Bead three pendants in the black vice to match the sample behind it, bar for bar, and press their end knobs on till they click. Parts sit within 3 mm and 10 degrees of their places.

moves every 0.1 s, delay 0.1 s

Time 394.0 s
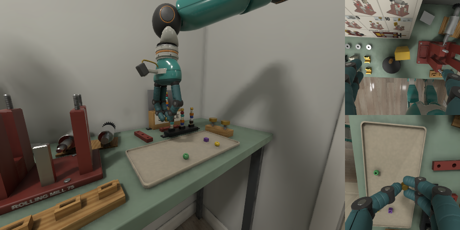C510 R495514336500600500435500576001t500491645i512509646m488509646e567434329 L392466281500600501583500555126t500575645i512426647m488426647e383425209 E466510

R505489553500505500500
R504492553501505500500e493502503
R504497547501505499500e490501503
R503499539501504500500
R502501522
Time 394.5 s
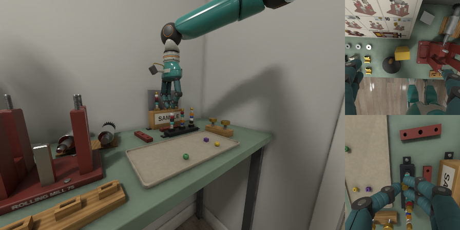C510 R497510362500600500443500582001t500491645i512509646m488509646e564436331 L392467281500600501583500555126t500575645i512426647m488426647e383425209 E466510

R501501507
hold
hold
R501503494
R502507489
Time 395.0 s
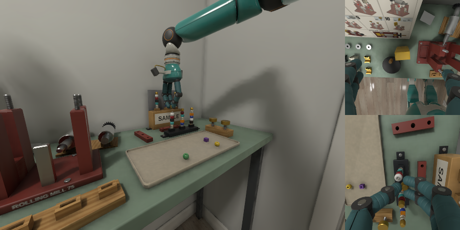C510 R498511363500600500443500582001t500491645i512509646m488509646e564436331 L392466281500600501583500555126t500575645i512426647m488426647e383425209 E466510

R502507491
R501504496
hold
R500501500
hold
hold
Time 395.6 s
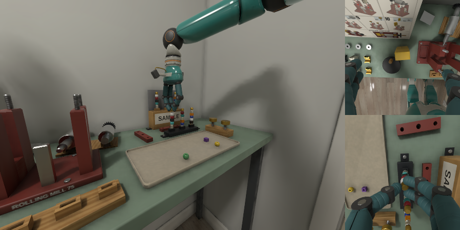C510 R498513361500600500443500582001t500491645i512509646m488509646e565437331 L393466281500600501583500555126t500575645i512426647m488426647e383425209 E466510

R500501500
hold
R500502500
R500502500
hold
hold
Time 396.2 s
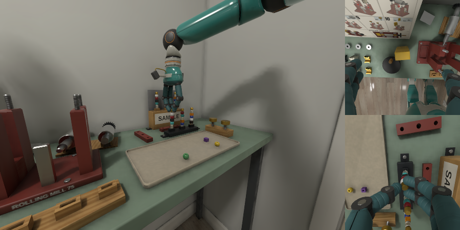C510 R498514361500600500443500582001t500491645i512509646m488509646e565437331 L392466281500600501583500555126t500575645i512426647m488426647e383425209 E466510

R499500501
R499500502
R499500502
R499500502
hold
hold
